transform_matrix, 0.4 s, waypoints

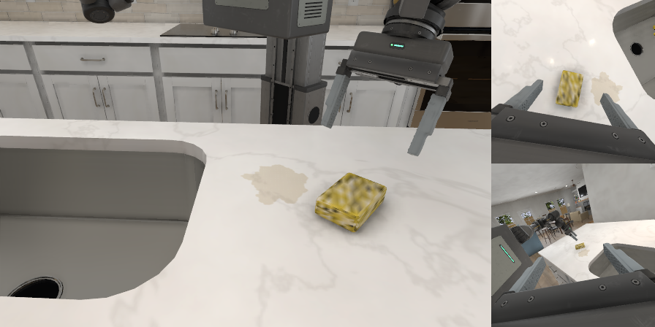R 468 -99 1248, -9 99 -7, 99 8 -9, 110. L 385 544 1038, 47 3 -88, 9 -100 1, 110. Camera 771 721 1216, -59 -64 -50, -74 67 1
right matrix: 0.082 0.993 -0.090 0.468 0.077 0.084 0.993 -0.099 0.994 -0.088 -0.070 1.248; gripper: 0.110
left matrix: 0.879 0.093 0.468 0.385 0.088 -0.996 0.034 0.544 0.470 0.012 -0.883 1.038; gripper: 0.110

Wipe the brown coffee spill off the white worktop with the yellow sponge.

done
